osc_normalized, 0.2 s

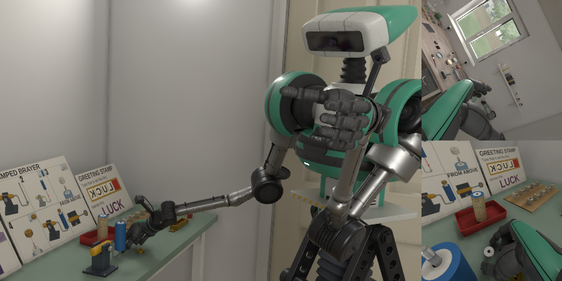R 368 -636 16, 61 -14 -78, -25 -97 -1, 24, tips 15 20 124, 15 73 126, 7 44 74, -10 40 66, -21 39 60. L 475 420 608, 98 -9 15, -11 -98 14, 96, tips 15 12 123, 21 -106 124, 4 -106 125, -13 -107 122, -28 -104 102. Base. Camera 945 1005 658, -47 -87 -15, -88 47 5

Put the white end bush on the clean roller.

[0.002, -0.002, -0.002, 0.000, 0.000, 0.000, 0.51, 0.000, 0.009, 0.000, 0.000, -0.008, 0.001, 0.000, 0.000, 0.000, 0.000, 0.000, 0.000, 0.000, 0.000, 0.000, 0.000, 0.000, 0.000, 0.000, 0.000, 0.000, -1.00, 0.000, 0.000, 0.000, 0.000, 0.000, 0.000, 0.000, 0.000, 0.000, 0.000, 0.000, 0.000, 0.000, 0.000, 0.000, 0.000, 0.000, 0.000]
